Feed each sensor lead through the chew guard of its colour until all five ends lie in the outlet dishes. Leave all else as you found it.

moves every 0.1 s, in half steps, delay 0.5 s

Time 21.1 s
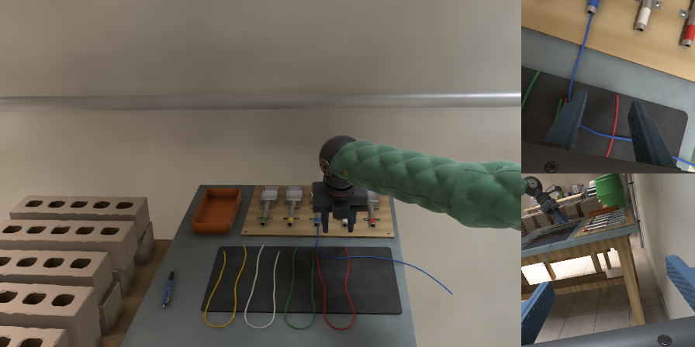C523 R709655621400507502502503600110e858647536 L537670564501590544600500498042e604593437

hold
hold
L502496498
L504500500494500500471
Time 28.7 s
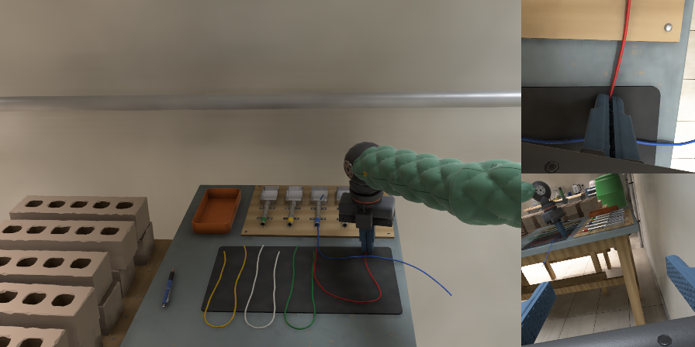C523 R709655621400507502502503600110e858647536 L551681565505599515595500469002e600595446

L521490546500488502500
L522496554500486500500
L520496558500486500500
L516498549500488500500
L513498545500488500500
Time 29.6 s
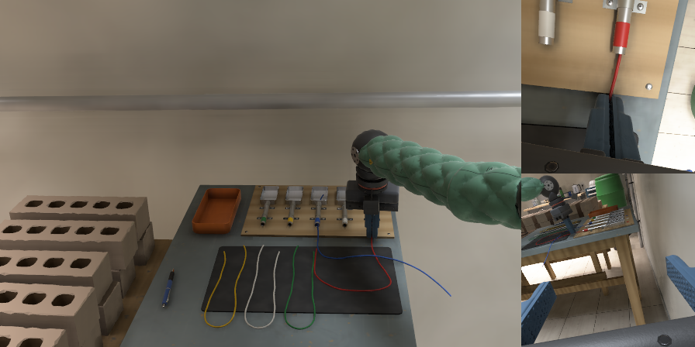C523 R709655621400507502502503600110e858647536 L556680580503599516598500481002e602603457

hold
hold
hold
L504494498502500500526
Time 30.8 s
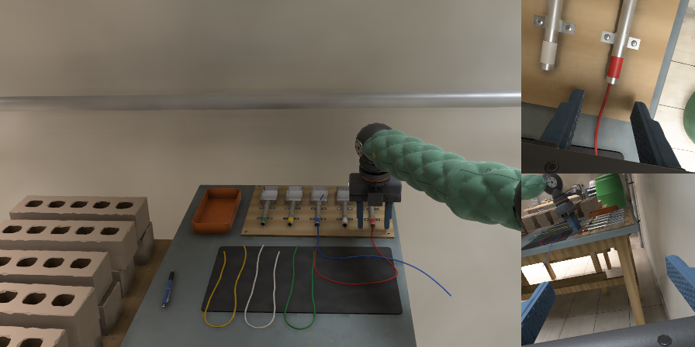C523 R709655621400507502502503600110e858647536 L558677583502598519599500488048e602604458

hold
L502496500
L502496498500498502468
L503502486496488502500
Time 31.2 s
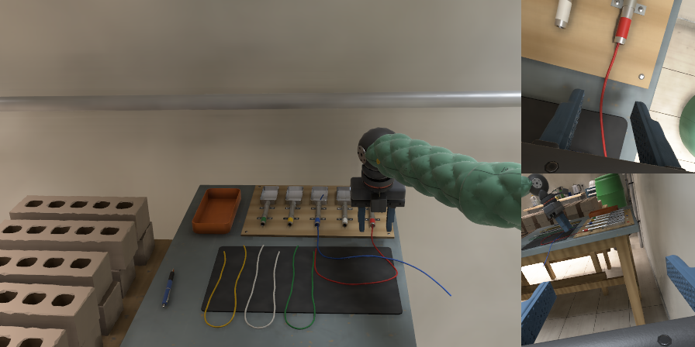C523 R709655621400507502502502600110e858647536 L557673573502596528600500492048e603597444

L504508476490478499500
L504512470488470499500
L504516468488468499500
L504518472488472499500e520528502
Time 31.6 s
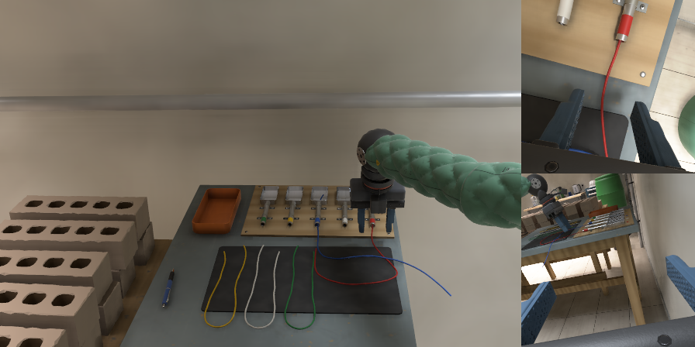C523 R709655621400507502502503600110e858647536 L556674573502596528600500493048e603597443

L504520476490476499500e539556509
L503518486494484500500e543562513
L503516492e531546514
Le515524511
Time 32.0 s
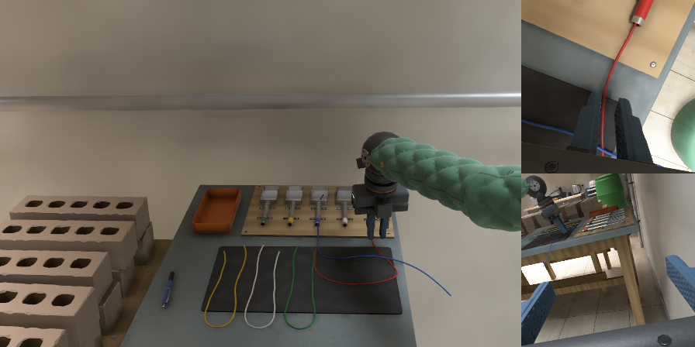C523 R709655621400507502502503600110e858647536 L557677567498598521599500512016e605598442

L502500500
hold
L502498500500500500484
hold
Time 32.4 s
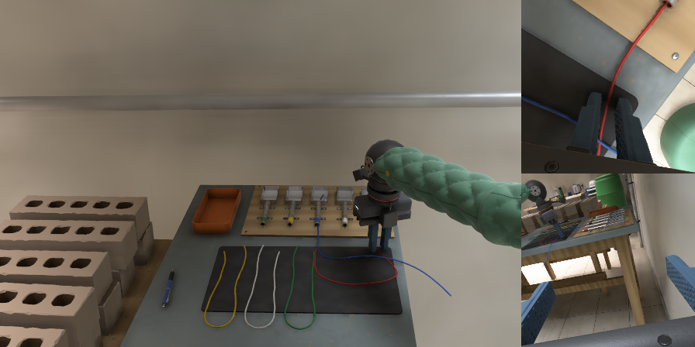C523 R709655621400507502502503600110e858647536 L557681564496599516597500524016e612608443

hold
hold
L504496500
L503490508500502500500e503510512
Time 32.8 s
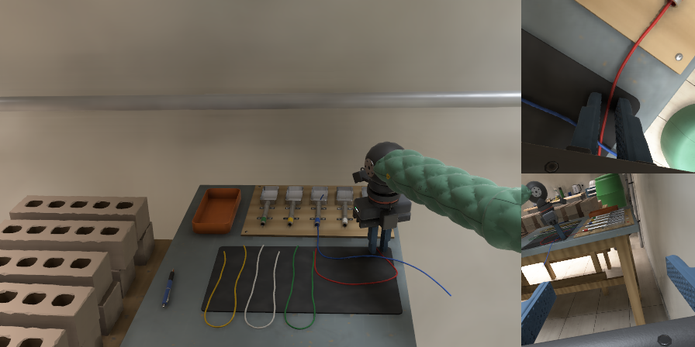C523 R709655621400507502502503600110e858647536 L557681564496599515597500524015e613609443

L501482518500506500500e506520523
L495484536500512502500e507532541
L494490548500520502500e498528554
L499496560500524500500
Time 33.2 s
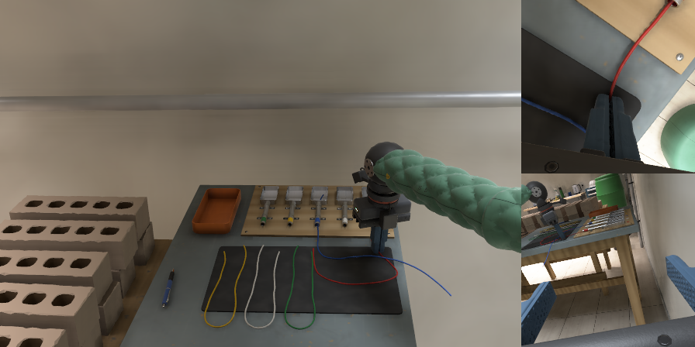C523 R709655621400507502502503600110e858647536 L557681564496599515597500524002e613609443

L504494558500524500500
L510498553500522500500
L509498543500518500500
L509496535502514500500
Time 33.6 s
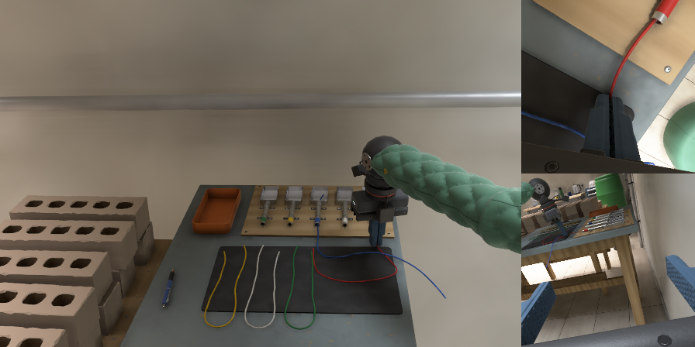C523 R709655621400507502502503600110e858647536 L556680570497599516598500518002e614612447

L508496527502512502520
L507498517
L504496506500502500500
hold
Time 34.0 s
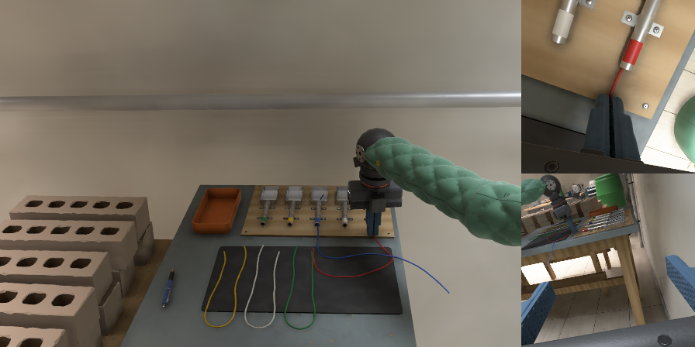C523 R709655621400507502502503600110e858647536 L556680581500599516600500501002e612615458

hold
hold
hold
hold
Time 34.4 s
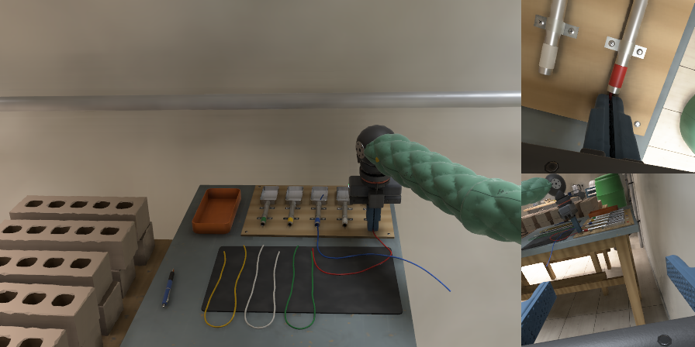C523 R709655621400507502502503600110e858647535 L558680586501599516600500494022e611616464

L501484488502500500504
L498470478506502500521
L480456468514504499500
L463450465518504497500e491472457
L441456461520504498500e489472465
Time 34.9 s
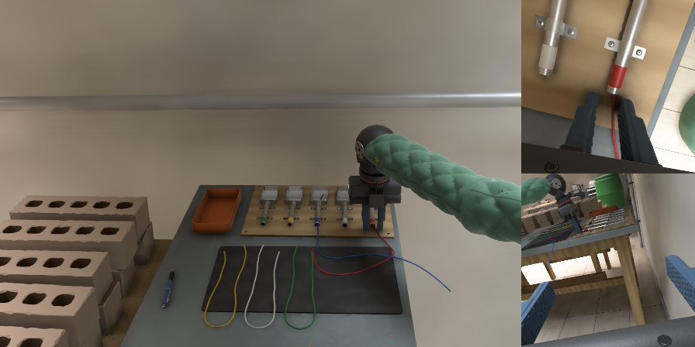C523 R709655621400507502502503600110e858647535 L557680586501599516600500494022e611616464

L425468460518504499500e490478475
L415482459516502499500e491484489
L409490457514502499500
L407494455512502499500
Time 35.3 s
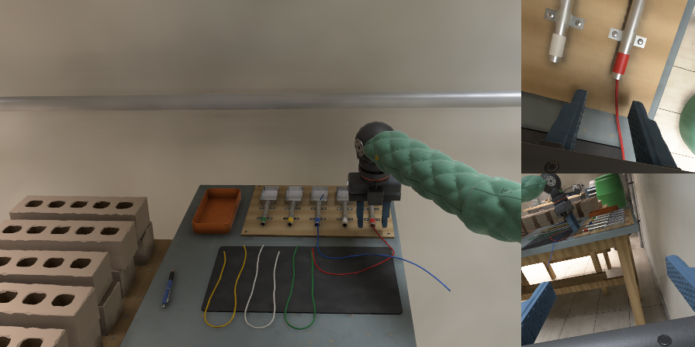C523 R709655621400507502502503600110e858647536 L556675582502598521600500493043e611614458

L407494453512502499500
L411494455512502501500
L411498455512502501500
L415510457512502501500
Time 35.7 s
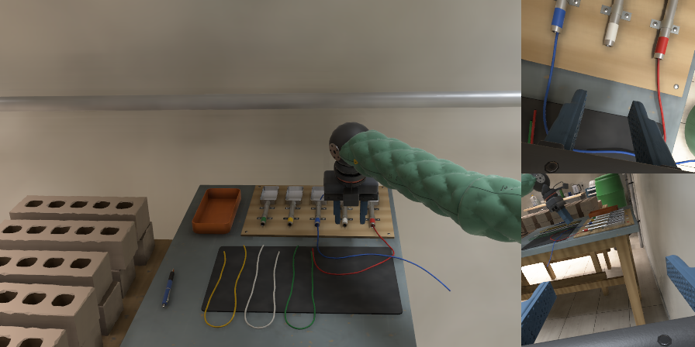C523 R709655621400507502502503600110e858647536 L538669573504594535600500490043e608608451

L421522460512502499500
L440524469510500499500
L463518481506500500500
L483510489
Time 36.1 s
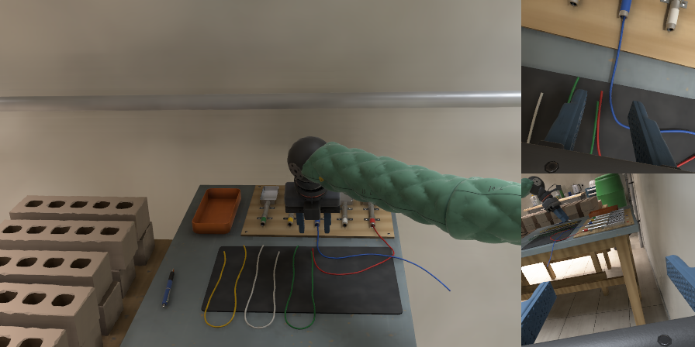C523 R709655621400507502502503600110e858647536 L520668565505591542599499488043e606606453

hold
hold
hold
hold
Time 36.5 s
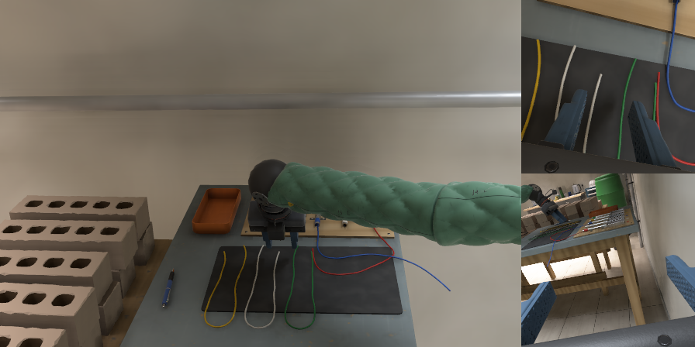C523 R709655621400507502502503600110e858647536 L503673557507586550599499487043e603607461

hold
hold
L504496500
hold
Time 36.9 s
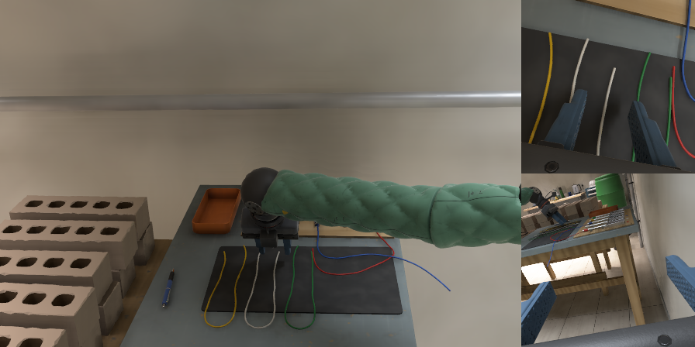C523 R709655621400507502502503600110e858647536 L501674556507586550599500487043e603607461

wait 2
L502502502488500503470
L504508504476500504500
L504510506468500504500
L504510504466500503500
L502512504465500505500
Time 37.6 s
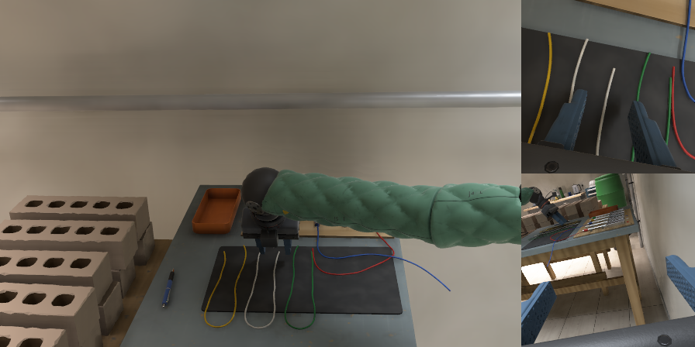C523 R709655621400507502502503600110e858647536 L501674556507586550599500487043e603607461

L504514502469500506500
L504512500482500503500
L502510498
L502506498
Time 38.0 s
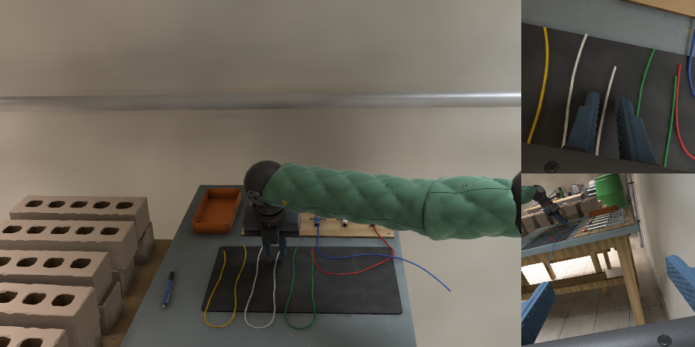C523 R709655621400507502502503600110e858647536 L502677557505593537599500487012e601605464

hold
hold
hold
L504498500502500500497
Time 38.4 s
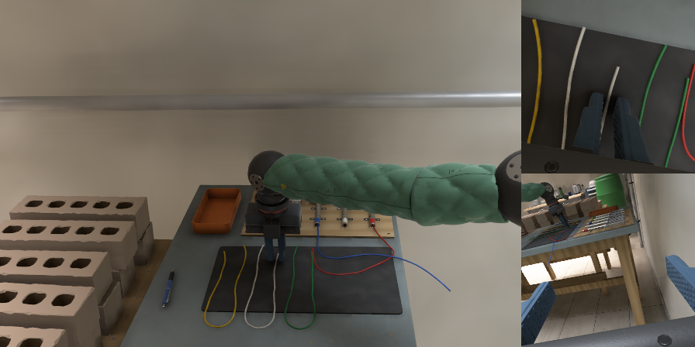C523 R709655621400507502502503600110e858647535 L502681557502598517599500487013e598603470

hold
L504498500500500500497
hold
L502498500500500500497
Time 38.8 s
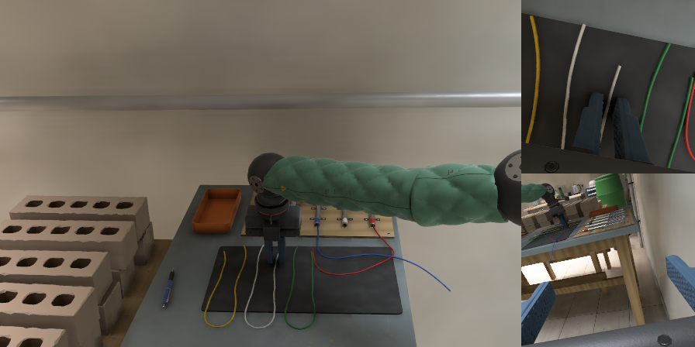C523 R709655621400507502502503600110e858647535 L502681557502598517599500487012e598603470

hold
L502488502
L504472502
L514462507e495488490
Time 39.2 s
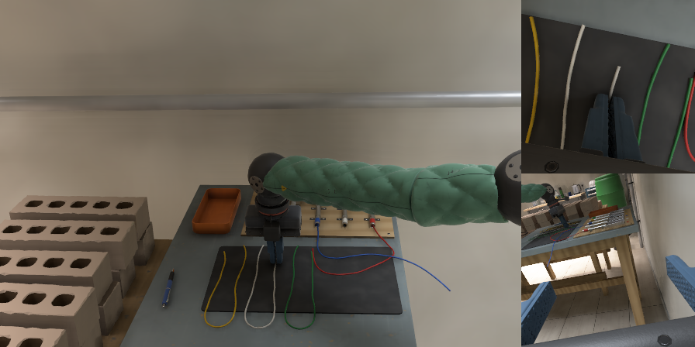C523 R709655621400507502502503600110e858647536 L502681557502598517599500487003e598603470

L533462515500498500509
L558474524500496500500
L582488534500494500509
L591500537502492500500
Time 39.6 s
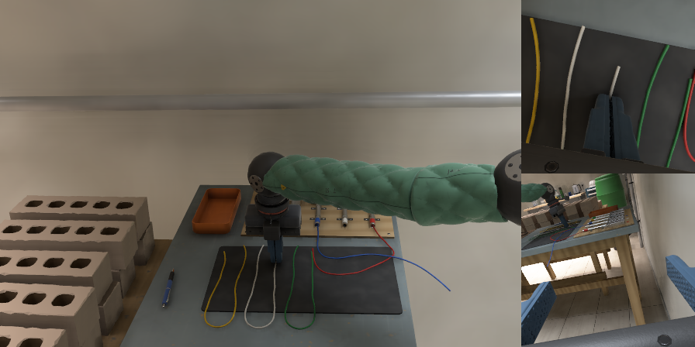C523 R709655621400507502502503600110e858647536 L502680558503598517599500487001e597602470

L597504541502492500500
L593502539500494500500e521520490
L595504541500494498500e519520493
L581506540
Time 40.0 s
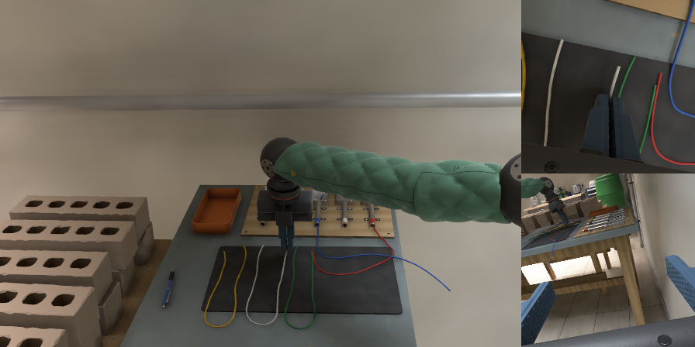C523 R709655621400507502502503600110e859647535 L512675562502598517599500490003e599602464

L559508539500496500500
L537508537
L522510534
L512508525
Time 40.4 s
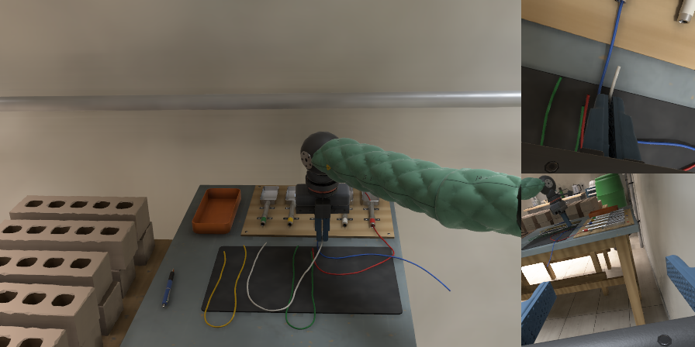C523 R709655621400507502502503600110e858647536 L532676571500598518600500495003e604607459

L503500512
hold
hold
hold
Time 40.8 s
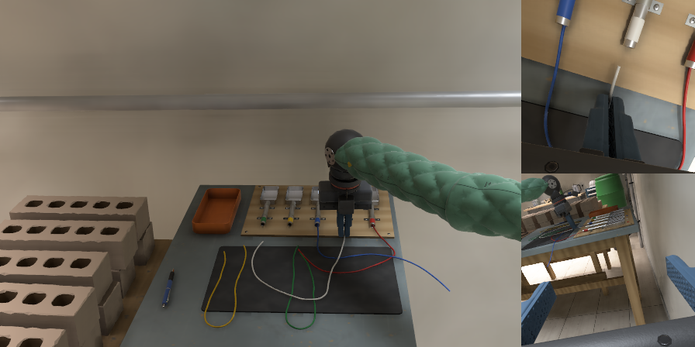C523 R709655621400507502502503600110e858647536 L541679579500598518600500497003e606611462

L504496502
L503496508
L503496510
L503496510
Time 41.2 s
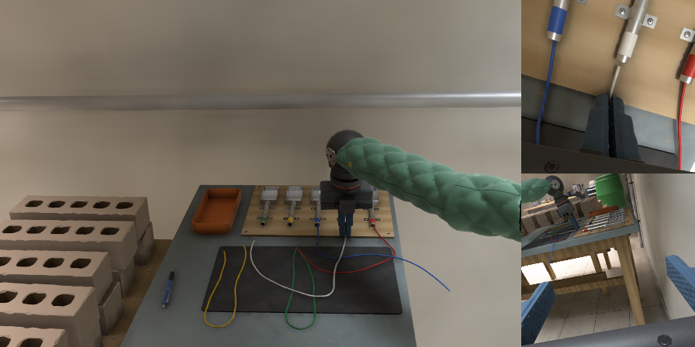C523 R709655621400507502502503600110e858647536 L541679581500598518600500497003e606612464

L505496514
L504496520
L504496524
L504496524500500500517
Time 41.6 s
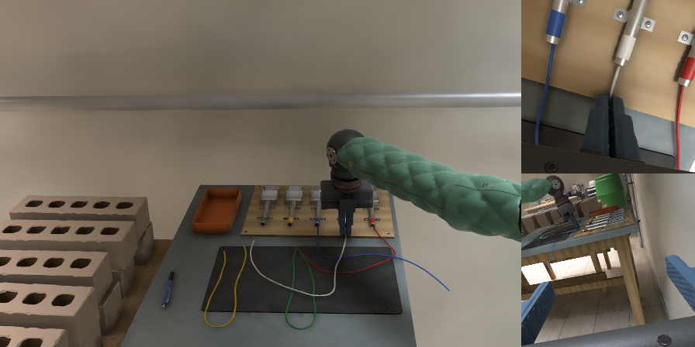C523 R709655621400507502502503600110e858647536 L541679582500598518600500497003e606612465

L505496514
hold
hold
L502494498502502500516
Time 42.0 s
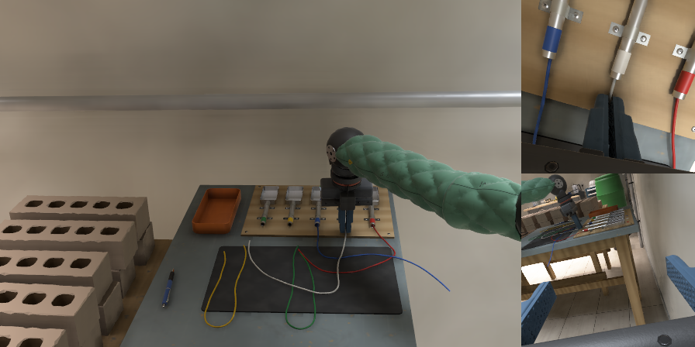C523 R709655621400507502502503600110e858647536 L542679586500598518600500497003e606613469

L500486496502510500500
L499478490504520500512
L495476484506526498500
L494480479508530499500
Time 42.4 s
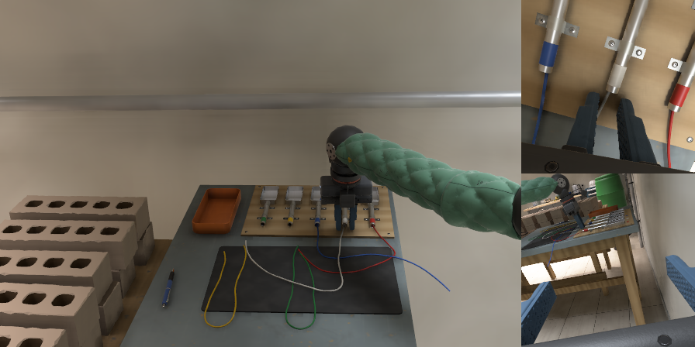C523 R709655621400507502502503600110e858647535 L542679588501598518600500497020e606614470

L492484475508532497500
L490486473508532497500
L488486473508528499500e489480487
L492488477508524499500e491482489
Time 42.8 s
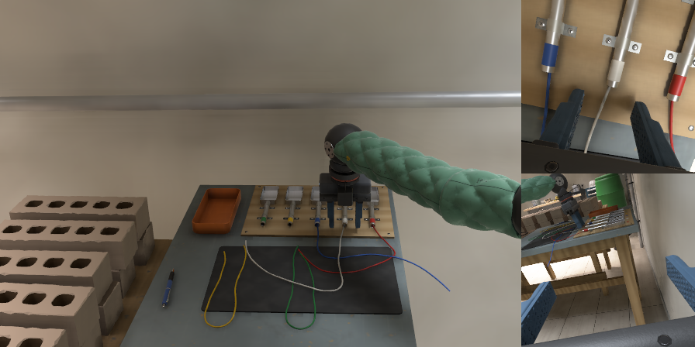C523 R709655621400507502502503600110e858647535 L541677586503598520599500484048e605612468

L497492488504514498500
hold
hold
hold
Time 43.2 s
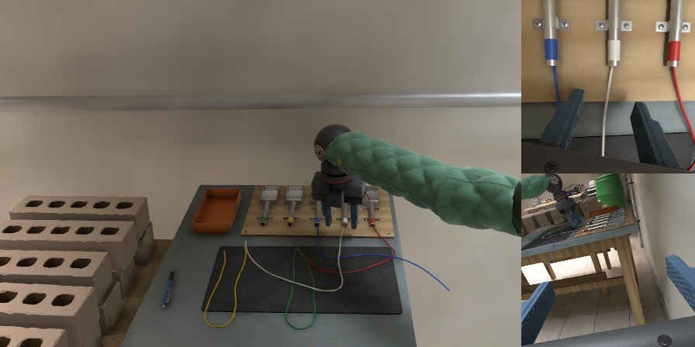C523 R709655621400507502502503600110e858647536 L538674581510596525593500463048e603607463

L501502484496490502468
L500508468492478503500
L499512456490470503500
L499514454490468503500
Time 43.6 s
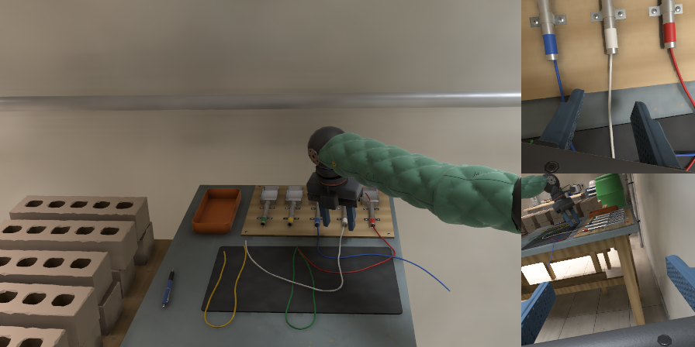C523 R709655621400507502502503600110e858647536 L538674580512596526590500457048e602606462

L499518456488470503500
L501520464490474503500
L500518480
L501514492498494502500
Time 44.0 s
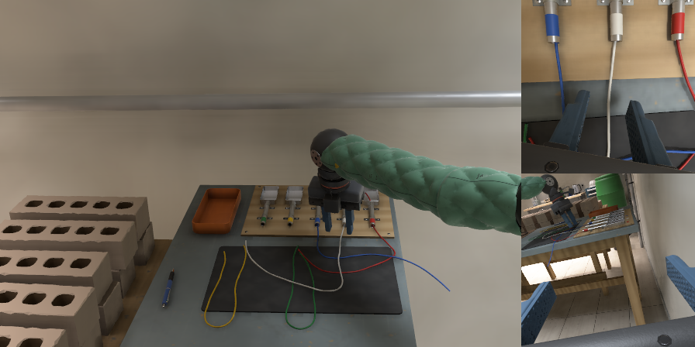C523 R709655621400507502502503600110e858647535 L537676574508597522595499469016e604606458

L502506500
hold
hold
L502498500500500500484
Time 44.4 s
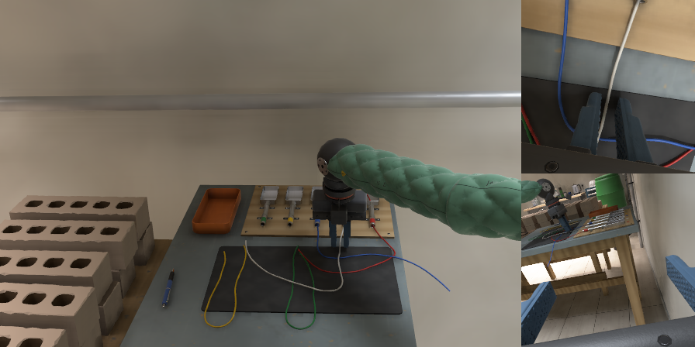C523 R709655621400507502502503600110e858647536 L537680567503598517599500486016e605606455

hold
hold
hold
L504494502
L505486510
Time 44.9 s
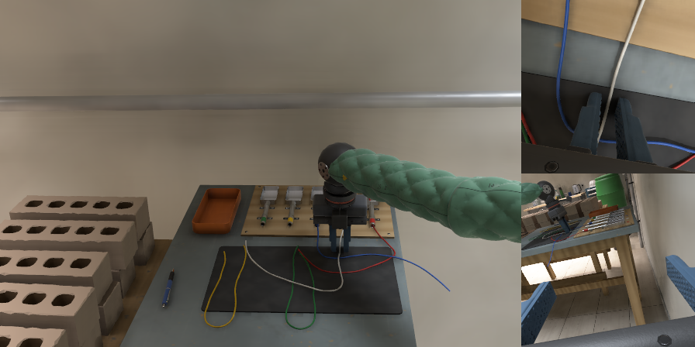C523 R709655621400507502502503600110e858647536 L537681567502599517599500488016e606607455

L508482525
L513486541
L516492551
L516494557
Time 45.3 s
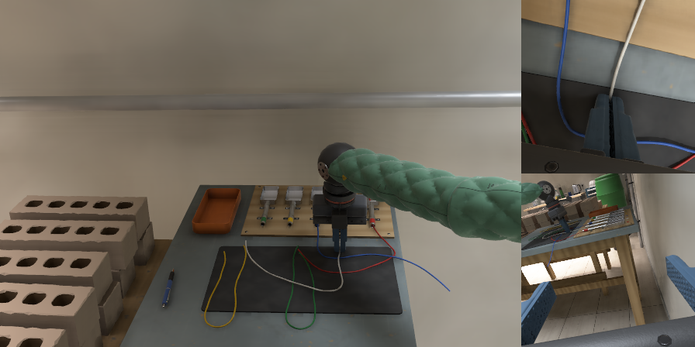C523 R709655621400507502502503600110e858647536 L537681567502599516599500488002e606607455

L516496555
L514498547500498500500
L513498539
L510498531
